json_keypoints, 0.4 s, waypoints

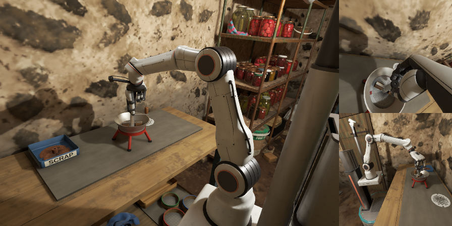R 698 -213 205, 0 0 -100, 65 -76 0, 22, tips 14 43 176, 34 84 178, 9 89 179, -14 60 80, -31 59 72. Base. Camera -15 600 662, 46 -80 -39, -85 -53 8
{"arm": {"points": [697.5, -212.7, 325.4, 684.0, -197.3, 205.3, 711.2, -228.9, 205.4], "thumb": [13.6, 43.2, 176.3], "index": [34.2, 83.7, 177.6], "middle": [9.0, 88.6, 178.6], "ring": [-14.5, 60.5, 79.5], "little": [-31.0, 59.0, 72.4]}, "base": [0.0, 0.0, 0.000]}

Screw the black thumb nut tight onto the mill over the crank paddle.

{"arm": {"points": [697.5, -213.3, 327.6, 681.4, -194.8, 207.6, 713.1, -232.7, 207.7], "thumb": [14.6, 38.6, 176.3], "index": [34.4, 88.5, 177.7], "middle": [8.9, 93.5, 178.3], "ring": [-14.8, 60.6, 79.6], "little": [-30.2, 58.8, 73.0]}, "base": [0.1, 0.0, 0.000]}
